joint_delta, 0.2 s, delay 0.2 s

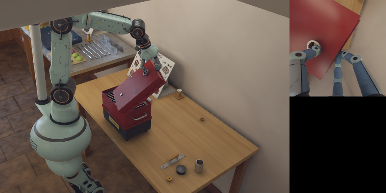R joints 34 -3 101 10 54 -14, 419 -241 528, 39 -15 -91, 83 -37 42, 25, tips 0 -50 147, 6 2 146, -3 2 146. Torso joints 311. Base. Camera -435 -1283 1301, 49 65 -58, 81 -59 2

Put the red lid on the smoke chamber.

R416482511382545762516t500531493i467482470m532481468 B500500500
